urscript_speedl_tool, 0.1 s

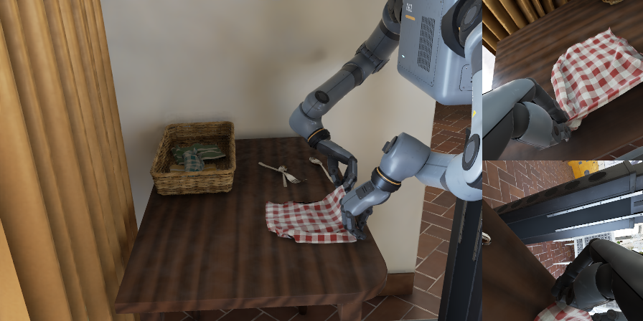R 246 606 1175, -10 82 -56, 97 -5 -24, 0, tips 13 45 123, 23 46 123, 6 55 128, -13 49 121. L 252 606 982, 15 97 20, 98 -17 7, 0, tips 17 -47 123, 24 -58 127, 6 -50 126, -13 -48 121. Base. Camera 648, -2 40 92, 100 4 0

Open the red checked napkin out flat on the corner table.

speedl(in_tool([0.024, 0.015, 0.033, 0.00, 0.00, 0.00]), a=5) # right
rq_move(254) # right
set_thumb([0.000, 0.000, 0.000]) # right
set_index([0.000, 0.000, 0.000]) # right
set_middle([0.000, 0.000, 0.000]) # right
set_ring([0.000, 0.000, 0.000]) # right
speedl(in_tool([-0.013, 0.016, 0.035, 0.02, -0.09, -0.01]), a=5) # left
rq_move(255) # left
set_thumb([0.000, 0.000, 0.000]) # left
set_index([0.000, 0.000, 0.000]) # left
set_middle([0.000, 0.000, 0.000]) # left
set_ring([0.000, 0.000, 0.000]) # left
set_base([0.000, 0.000, 0.00])
